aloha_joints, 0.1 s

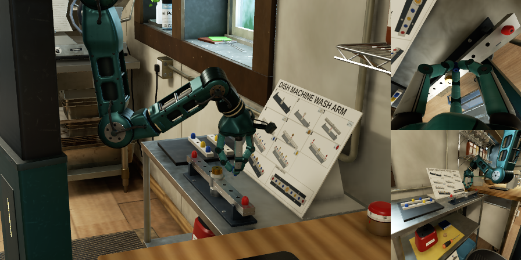R joints 36 -1 125 24 -89 150, 370 -151 104, 2 1 -100, -100 -3 -2, 11, tips 0 -13 152, 12 7 152, -12 7 152. Torso joints 776. Base. Camera -440 -1240 621, 51 81 -29, 85 -53 1
[0.623, -0.021, 2.179, 0.416, -1.561, 2.614, 0.07, 0.000, -0.013, 0.152, 0.012, 0.007, 0.152, -0.012, 0.007, 0.152, 0.776, 0.000, 0.000, 0.000]

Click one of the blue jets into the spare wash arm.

[0.799, -0.013, 2.161, 0.408, -1.561, 2.607, 0.05, 0.000, 0.006, 0.141, -0.014, -0.008, 0.134, 0.012, -0.007, 0.135, 0.776, 0.000, 0.000, 0.000]
